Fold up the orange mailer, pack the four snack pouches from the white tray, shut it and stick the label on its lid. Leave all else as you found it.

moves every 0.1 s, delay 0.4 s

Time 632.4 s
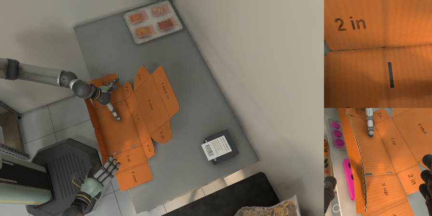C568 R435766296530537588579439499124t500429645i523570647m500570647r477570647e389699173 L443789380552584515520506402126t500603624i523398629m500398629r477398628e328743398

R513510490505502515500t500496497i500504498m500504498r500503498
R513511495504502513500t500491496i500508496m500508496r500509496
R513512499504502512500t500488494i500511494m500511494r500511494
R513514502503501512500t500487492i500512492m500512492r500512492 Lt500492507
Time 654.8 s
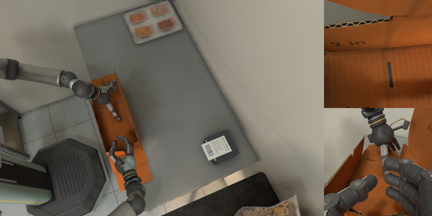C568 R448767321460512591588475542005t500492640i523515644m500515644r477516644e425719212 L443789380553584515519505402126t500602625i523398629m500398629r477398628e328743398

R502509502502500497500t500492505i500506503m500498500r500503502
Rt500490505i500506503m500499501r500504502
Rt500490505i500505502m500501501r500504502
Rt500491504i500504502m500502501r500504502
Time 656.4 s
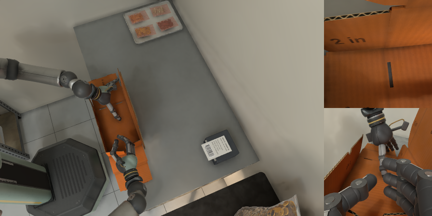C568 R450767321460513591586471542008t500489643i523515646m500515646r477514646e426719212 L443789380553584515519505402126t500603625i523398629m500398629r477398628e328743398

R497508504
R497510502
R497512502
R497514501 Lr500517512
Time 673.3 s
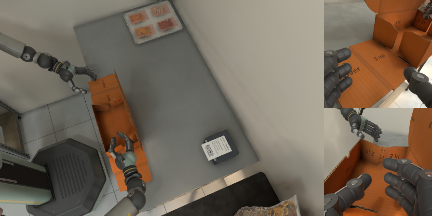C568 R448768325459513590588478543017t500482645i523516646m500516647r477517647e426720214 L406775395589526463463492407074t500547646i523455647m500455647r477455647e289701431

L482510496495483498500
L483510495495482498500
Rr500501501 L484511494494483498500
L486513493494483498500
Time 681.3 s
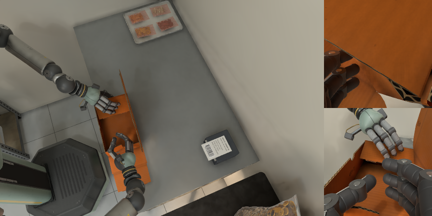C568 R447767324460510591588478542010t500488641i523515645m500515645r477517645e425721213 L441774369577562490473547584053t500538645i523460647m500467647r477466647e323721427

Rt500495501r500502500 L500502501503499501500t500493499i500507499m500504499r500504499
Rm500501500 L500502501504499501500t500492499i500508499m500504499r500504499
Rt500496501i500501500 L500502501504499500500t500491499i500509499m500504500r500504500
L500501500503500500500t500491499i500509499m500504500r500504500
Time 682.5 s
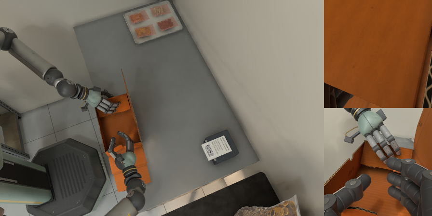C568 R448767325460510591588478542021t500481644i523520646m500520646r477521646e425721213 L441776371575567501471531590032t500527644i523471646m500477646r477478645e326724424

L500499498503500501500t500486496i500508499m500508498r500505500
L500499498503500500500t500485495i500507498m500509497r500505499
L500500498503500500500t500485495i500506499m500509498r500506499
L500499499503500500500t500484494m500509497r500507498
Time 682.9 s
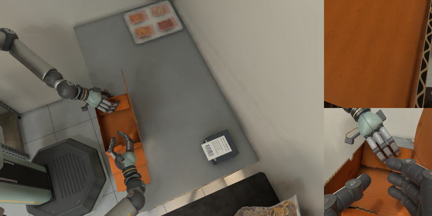C568 R448767325460510591588478542022t500481644i523520646m500521646r477521646e425721213 L441777371574567505470526592023t500522643i523477646m500481645r477483645e327724424

L499499498503500500500t500484494i500506499m500508498r500508498
L499499498503500500500t500484494i500505499m500508498r500509498
L500499498503500501500t500484494i500505499m500507498r500509497
L500499498502500501500t500483493i500505499m500507498r500510497
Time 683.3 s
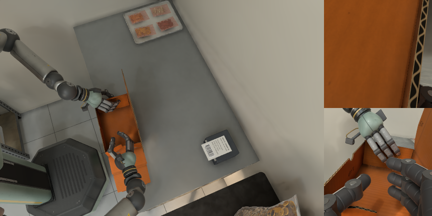C568 R448767325460510591588478542023t500481644i523520646m500521646r477521646e425721213 L441777372573567509470521593014t500517643i523484644m500486645r477486645e328725423

L500499498502500500500t500483493i500504499r500511496
L500499499t500482492i500504499m500507498r500512496
L500499499t500481491i500503499m500508497r500513495
L499499500499500499500t500481491i500504499m500509497r500514495
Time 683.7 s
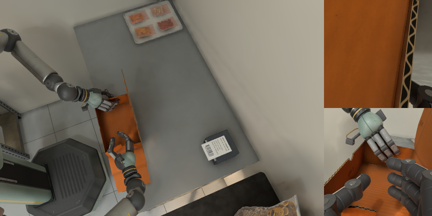C568 R448767325460510591588478542023t500480644i523520646m500521646r477521646e425721213 L441777373573568512469516594005t500514642i523490643m500491644r477488644e330725423

L499499501498500499500t500480490i500505498m500510496r500515493
L499499501t500479490m500511496r500516493
L499499502498499500500t500479489i500506498r500517493
L499499502497499499500
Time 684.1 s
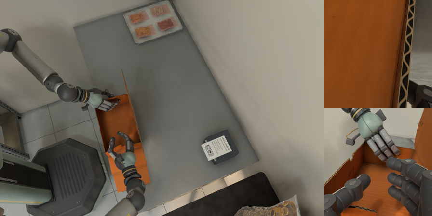C568 R448767324460510591588478542023t500480644i523520646m500521646r477521646e425721213 L441777373573568513470515594004t500513643i523492643m500491644r477488645e330725423

L499499501497499499500t500478488i500507497m500513495r500519492
L499499501497499499500t500477488i500508497r500520491
L500499501497500499500t500476487m500514494
L500499502496500499500i500508496r500521490
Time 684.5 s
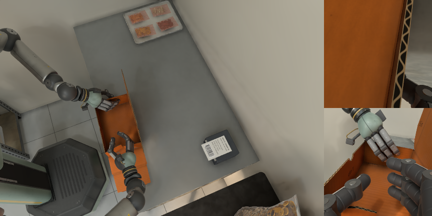C568 R448767324460510591588478542023t500480644i523520646m500521646r477521646e425721213 L440777373573567511470517594004t500512643i523493643m500490645r477488645e329724424

L500499502496499499500t500475486m500515494r500522490
hold
L500499501499499499500
hold
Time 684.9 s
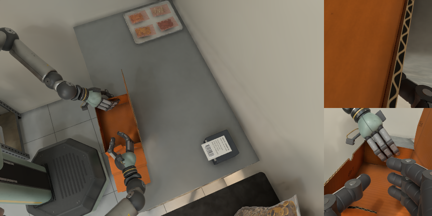C568 R448767324460510591588478542023t500480644i523520646m500521646r477521646e425721213 L440777373574567508471521593004t500512643i523494643m500491645r477488646e328724424

Li500508496r500523488
L499500501500499500500
L499501500504499501500
L500502499508499503500
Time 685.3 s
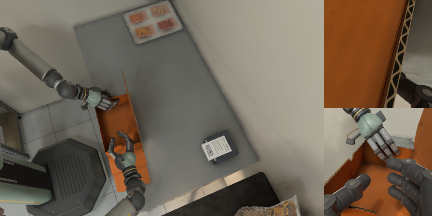C568 R448767324460510591588478542023t500480644i523520646m500521646r477521646e425721213 L440777373575566507471523593003t500512643i523494643m500491645r477487646e327724424

L500504499510499504500
L500506498511499503500
L500508499511499503500
L500510499511500504500t500475487i500510495m500514494r500519491
L500511499511500505500
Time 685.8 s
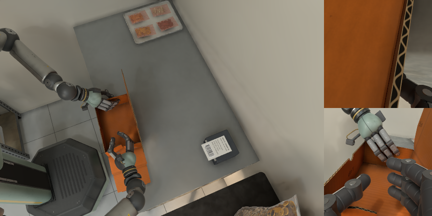C568 R448767324460510591588478542023t500480644i523520646m500521646r477521646e425720213 L440777373573567511471517594003t500512643i523493643m500491645r477488645e329725423

L499513500511500505500t500472483i500509496r500513495
L499516501509500504500
L499518501507500503500t500478489i500508498m500510496r500509497
L499519502t500492497i500504499m500504499r500503499
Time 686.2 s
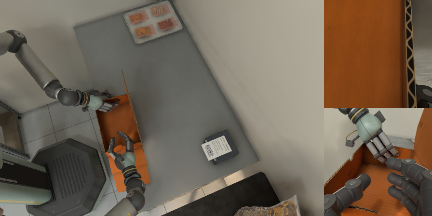C568 R448767324460510591588477542023t500481644i523520646m500521646r477521646e425720213 L441778373570567522469501595003t500512643i523492643m500492645r477491644e338725422

L498517502500500502500t500501500i500501500m500501500r500499500
L498517502499500501500t500501500m500499500
L498515502500501499500i500500499r500498500
Rt500497500 Lt500500499
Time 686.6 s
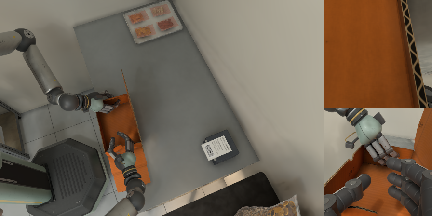C568 R448767324459510591588477542022t500481644i523520646m500521646r477521646e425720214 L441779373568567530469488594003t500512643i523490644m500491645r477493643e349721421

Lt500501499i500498499m500498499r500497500
Lm500498500r500498500
L500511503m500498500
Rt500500501
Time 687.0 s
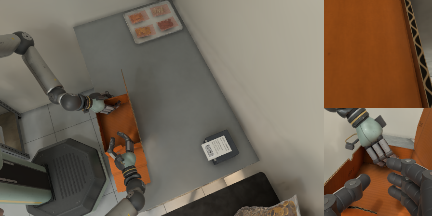C568 R448767324460510591588478542023t500480644i523520646m500521646r477521646e425721213 L441781372565570529469490595008t500515644i523489644m500490645r477492644e344725420

Rt500501500m500499500r500499500
Rt500502500i500499500 L500510503i500501500
Rt500501500 Li500502500
hold
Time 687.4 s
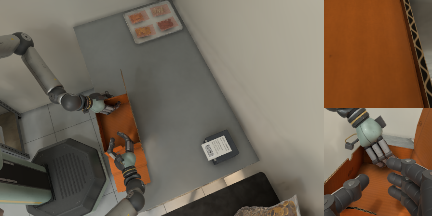C568 R448767324460510591588477542025t500478644i523520646m500521646r477521646e425721213 L440781372564571529469490594011t500517643i523488643m500488645r477489644e344726420

Rt500499500i500501500 L500512503
Rm500501500 L500514503
L500514503i500501500
Lt500499500
Rt500499500r500501500 L500513503
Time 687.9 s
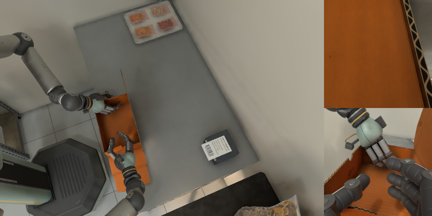C568 R447767324460510591588477542023t500479644i523520646m500520646r477521646e425721213 L440781372564571529468490594011t500517643i523488643m500488645r477489644e344726419

Lt500499501
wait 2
Rr500499500 L500508502504502495500t500499500i500499501m500499500r500498500
Rt500501500m500499500 L501504500507502496500t500503500i500494502m500493500r500494501
R499504500i500499500 L502501498508502497500t500505501i500491503m500492501r500492502
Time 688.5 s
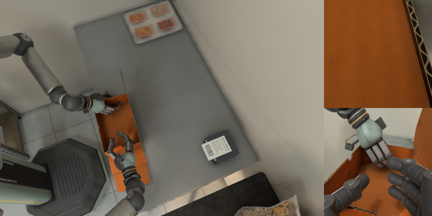C568 R447767324460510591588478541025t500479644i523521646m500521646r477521646e425721213 L440782372564571529469489594012t500517644i523489643m500488645r477489644e344726419

L501497498508502497500t500502501i500493504m500499502r500496503
L501497499506502497500t500501500i500495502r500500502
Rt500499500
Lm500505500r500504500
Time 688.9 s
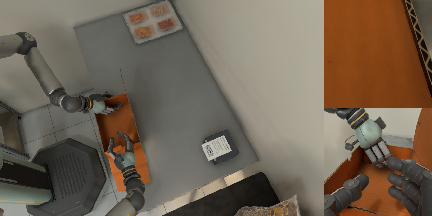C568 R447767324460510591588478542025t500479644i523521646m500521646r477521646e425721213 L440782372563570532469484594015t500518644i523487644m500485645r477486644e348725419

Ri500501500m500501500 Lm500506499r500505500
Lt500500501m500506499
Lm500506500r500505500
Lm500505500r500505500
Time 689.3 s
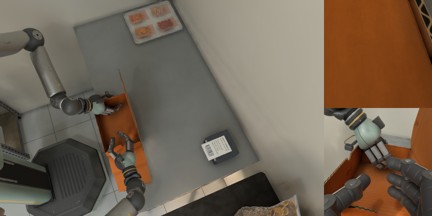C568 R448767324460510591588478542022t500480644i523520646m500520646r477520646e425721213 L441781372565567536471479593018t500521645i523482646m500485647r477484646e358719420

Rr500501500 Lm500505500r500505500
Rt500497500 Lt500500499r500505500
Lt500497499m500501500r500500499
Lt500486494i500505498m500505497r500505497
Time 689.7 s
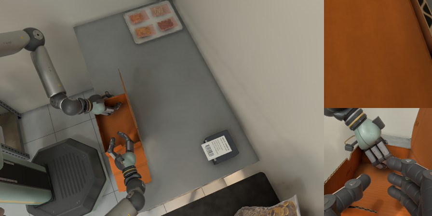C568 R448767324460510591588477542023t500481644i523521646m500521646r477520646e425721213 L441781372565567536471479593012t500521645i523481646m500491647r477489647e359718420

Rt500497501 Lt500478491i500509497m500509495r500508496
Lt500478491i500510497m500510495r500508496
Lt500478490i500509497m500512494r500507497
Lt500476488i500507498m500515493r500507497
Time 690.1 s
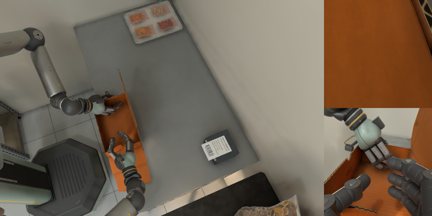C568 R448767324460510591588477542023t500480644i523521646m500521646r477521646e425721213 L441781372565567536471479593009t500521645i523481646m500494647r477493646e359718420

Lt500473485i500507497m500517491r500509495
L499500497t500471483i500508496m500519490r500511494
L499500497499500499500
L499499497493500498500t500470483i500509496m500519490r500511494
L498499497487501496500i500508497
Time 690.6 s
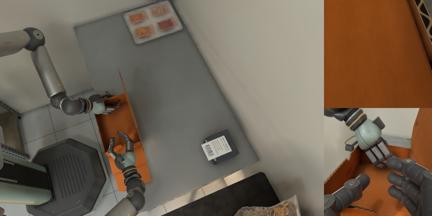C568 R448767325460510591588478542024t500479644i523521646m500521646r477521646e425721213 L441781373565567536470479593004t500516644i523490644m500494646r477498644e359718420

L497498500485501495500r500512494
L497499501484502494500i500505498r500513493
L497499501483503493500
L496500501483503493500i500501500m500517491r500516492
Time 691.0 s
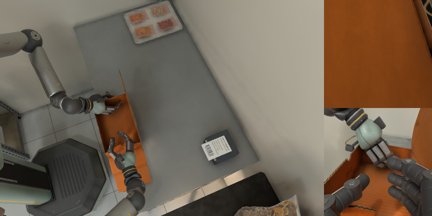C568 R448767324460510591588478542024t500479644i523521646m500521646r477521646e425721213 L441781372566568532469486594004t500516644i523492643m500495646r477497644e355721420

L497501502482503492500
L497501502482504491500i500499501r500520490
L497501501483503492500t500470484i500503499
L498500501484502492500
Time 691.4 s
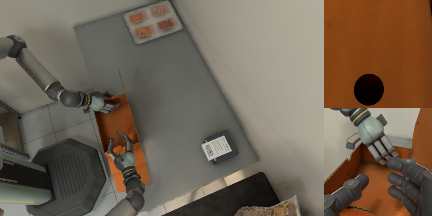C568 R447767324460510591588477541025t500478645i523521646m500521646r477521646e425721213 L441780372569569520466507594003t500517644i523496641m500496646r477494645e335729418

L499499500485500492500t500472485m500518491r500525487
L499498500486499494500r500527485
L500498499490499496500
Lm500519489r500530482
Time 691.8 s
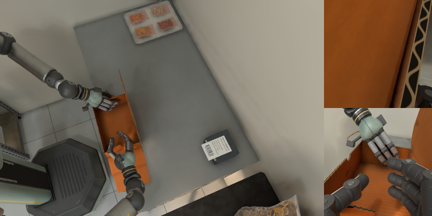C568 R447767324460510591588478542025t500478645i523521646m500521646r477521646e425721213 L441780373575566502470531590003t500516644i523496642m500495646r477490647e324727421

hold
hold
L501497498505498501500t500473486i500501499r500532481
L502497497512498503500
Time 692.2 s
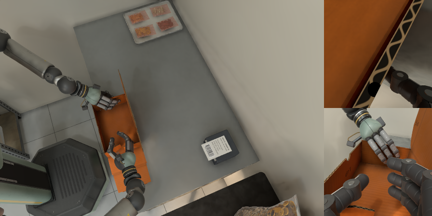C568 R447767324460510591588478542025t500478645i523521646m500521646r477521646e425721213 L440780373579561492474545586004t500515643i523497641m500494647r477487649e319724424

L502497496515498504500
L502497497516498505500
L501497497517499505500
L501498497516498505500t500474487i500503499m500519490r500527484
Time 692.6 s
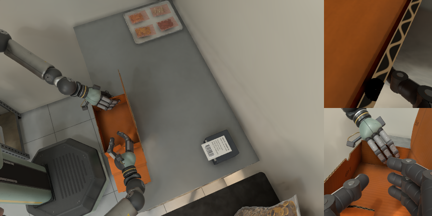C568 R447767324460510591588478542025t500478645i523521646m500521646r477521646e425721213 L440780373578563497473538589003t500515643i523497641m500494647r477488648e319725423

L501500498515498504500
L502502499513497503500i500506498r500524486
Rr500499500 L502503500512497502500
L502506500512498502500t500473486i500507497m500518491r500521487
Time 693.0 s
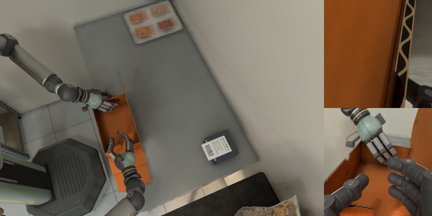C568 R447767324460510591588477542025t500478645i523521646m500521646r477521646e425721213 L440779372572568512472513595003t500515644i523495642m500494646r477493646e326728420

L502509501510498501500
L501512502508498500500t500478490i500506497m500513494r500514491
L501513503t500492497i500502499m500504498r500504498
Rt500499500 L501512503502499498500t500500499i500500501m500499500r500498501
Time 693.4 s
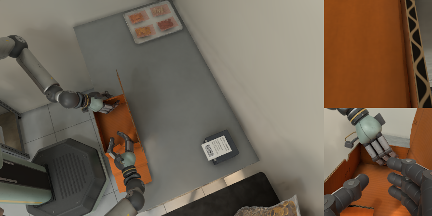C568 R447767324460511591588477542025t500478645i523521646m500521646r477521646e425721213 L440780372568569524471495596003t500516644i523493643m500495646r477497645e336729418

L500511504500500497500t500500499i500499500
L500511504499501497500i500499500m500498500r500497501
Lt500499499m500498500
Lt500500499i500497500m500496500r500496500
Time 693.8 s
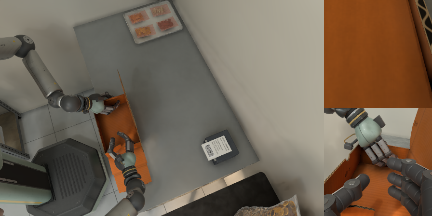C568 R448767324460510591588477542024t500479645i523521646m500521646r477521646e425720213 L441781371565569530470488594005t500518645i523493642m500495646r477498643e345727417

L499507505t500501499i500496500r500496500
Li500495501
Li500495501
Li500495502m500499500
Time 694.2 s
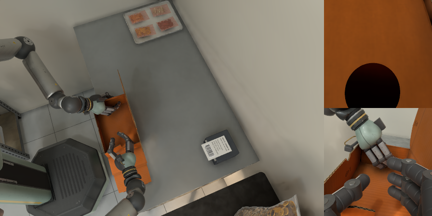C568 R448767324460510591588478542024t500479644i523521646m500521646r477521646e425721213 L441782371565570530468489594010t500521645i523492642m500493646r477495644e345728416

Lt500499500i500495502
L498509505i500495502
L498511505
Li500494503
L498511506i500493503
Lt500498500
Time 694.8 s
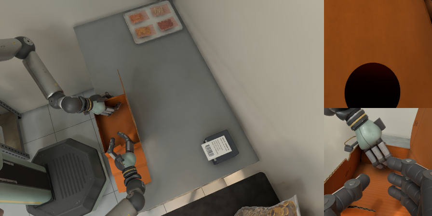C568 R448767324460510591588478542024t500479644i523521646m500521646r477521646e425721213 L441782371565570530468489594014t500522644i523490642m500490646r477492645e345728416

Li500492504
hold
hold
L499507504504502497500t500502500i500484505m500494500r500492501
L500503503506502498500t500504501i500480507m500490501r500489502
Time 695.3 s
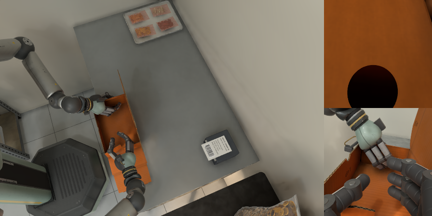C568 R448767324460510591588478542024t500479644i523521646m500521646r477521646e425721213 L441783371565570530468489594014t500522644i523490642m500490646r477492645e345729416

L500498501507502499500i500477507m500490500r500489501
L500495500507502499500t500499500i500487506m500502500r500500501
L500497500505502499500t500495500i500498503m500505500
L499500500502501500500m500504501r500503501
Lt500495500i500505500m500504500r500504500
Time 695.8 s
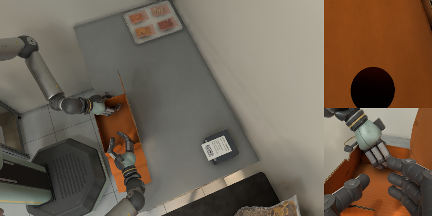C568 R448767324459510591588478542024t500479644i523521646m500521646r477521646e425721213 L441782371564569533469484594022t500524645i523487643m500484646r477485646e349727416

Lt500500499i500506500m500505500r500505500
Lt500501500i500506500
Li500506500m500505500r500505500
Li500506500m500505500r500505500
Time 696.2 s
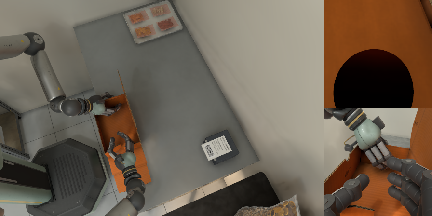C568 R448767324460510591588478542025t500479644i523521646m500521646r477521646e425721213 L441781371565567536470479593017t500521645i523481647m500486647r477485647e358722417

Li500506500m500505500r500505500
Li500506500m500504500r500505500
Lt500498500i500502500m500501500r500500499
Lt500486495i500507496m500506497r500505497
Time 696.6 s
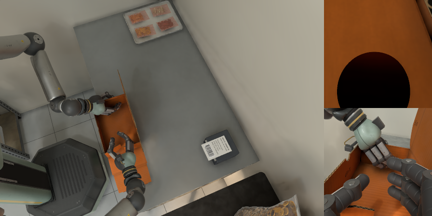C568 R448767324460510591588478542025t500479644i523521646m500521646r477521646e425721213 L441781371565567536470479593013t500521645i523488647m500491647r477490647e358722417

Lt500474488i500513493m500512493r500511494
Lt500467481i500518490m500517490r500515492
Lt500470483m500516491r500512494
Lt500470483i500519491m500517491
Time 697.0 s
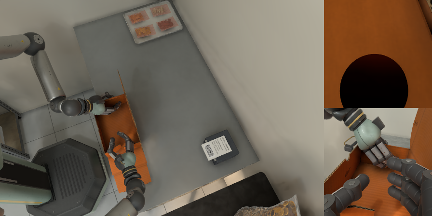C568 R448767324460510591588478542025t500479644i523521646m500521646r477521646e425721213 L441781371565567536470479593009t500521645i523491648m500495647r477495646e358722417

Li500518491
hold
L499500498499500500500
L499500498494500498500
L499499498488501496500
L498498500486501495500
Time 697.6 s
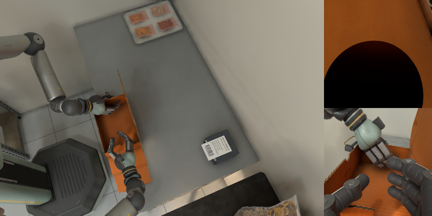C568 R448767324460510591588478542025t500479644i523521646m500521646r477521646e425721213 L441781372565567536470479593004t500518644i523492646m500496646r477500643e358722417

L497498500485501494500i500514493m500515492r500512494
L497498501483502494500t500469483i500511494r500514493
L497499501483503493500i500509496m500514493r500515492
L497500502483504492500i500506497r500516491
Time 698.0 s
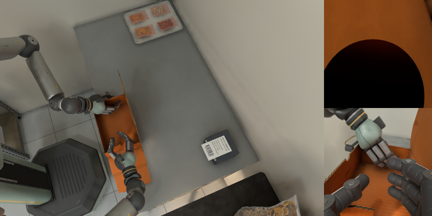C568 R448767324460510591588478542025t500479644i523521646m500521646r477521646e425721213 L442781371567568531468489594004t500518644i523494645m500497645r477499644e347728416

L497501502483504492500
L497501501483503492500i500504499r500520489
Rt500501500 L498501500484502493500i500503499m500515492r500523487
L499499500485501493500
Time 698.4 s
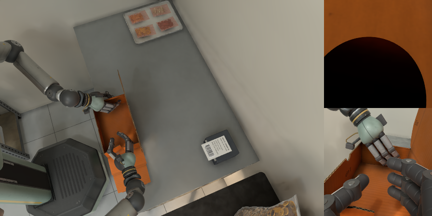C568 R447767324460510591588478542025t500478644i523521646m500521646r477520646e425721213 L442780372570569518466510593003t500519644i523499643m500498645r477496645e329733415

L499498500485500493500t500470484i500502499m500516491r500527485
L500498499490500495500r500529483
Rt500499500
Lt500471485i500501500m500518490r500531481
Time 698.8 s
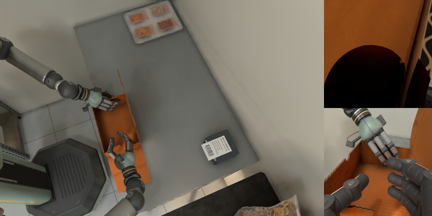C568 R447767324460511591588478542025t500478644i523521646m500521646r477520646e425721213 L441780372575566501470533590004t500518644i523500644m500496646r477491647e319730418

L501498498497498499500
Li500499500r500532480
hold
L501498498498499499500
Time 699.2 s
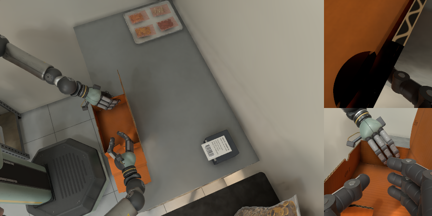C568 R447767324460510591588478542024t500479644i523521646m500521646r477520646e425721213 L440780373579561492474544586004t500517643i523500644m500496647r477489648e316728419

L501498497504498501500t500472486i500510494m500515492r500530482
L502498497511498503500
L502497496515498504500i500508496m500516492r500531481
L501497496516498504500
L501497497516499505500
L501498497516499505500i500510495m500515492r500527483
